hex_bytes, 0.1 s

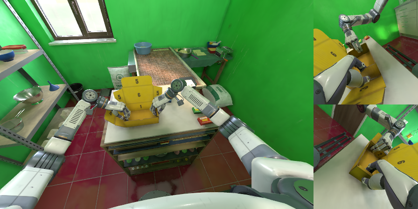R 11 519 435, -3 100 3, -99 -2 -17, 4, tips 18 49 123, 23 68 125, 7 68 125, -10 42 52, -22 42 51. L -197 524 393, 29 95 -13, -94 26 -19, 3, tips 14 -39 125, 24 -58 127, 6 -58 125, -10 -43 57, -22 -42 51. Base. Head -9 46. Camera 572, 0 71 70, 100 0 0

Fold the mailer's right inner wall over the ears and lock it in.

8008007F9800800800FFF8008008008008008008008008008008008008008008008017FA7F9800800800A1F8028908007F978A7F67FF78D7FF80180D826805813826800800800800800
